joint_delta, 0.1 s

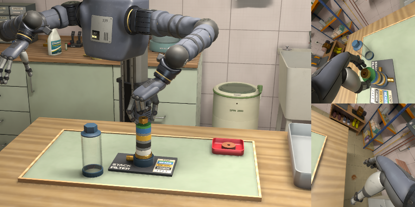R joints 81 15 -72 92 -134 94 -112, 593 8 241, 0 0 -100, 100 0 0, 96, tips 15 -12 123, 21 106 124, 4 106 125, -13 107 122, -28 104 102. L joints 97 79 -103 70 123 -61 -55, 528 542 180, -1 1 -100, -80 60 1, 39, tips 16 -21 124, 24 -75 125, 6 -74 125, -10 -41 62, -22 -39 56. Torso joints 748. Base. Camera 1605 1353 693, -77 -55 -33, -58 81 0

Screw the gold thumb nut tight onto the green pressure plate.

R500499500500499500500500 L522551487623324608819501t499501500i500500500m500500500r500500502l501500502 B500500500
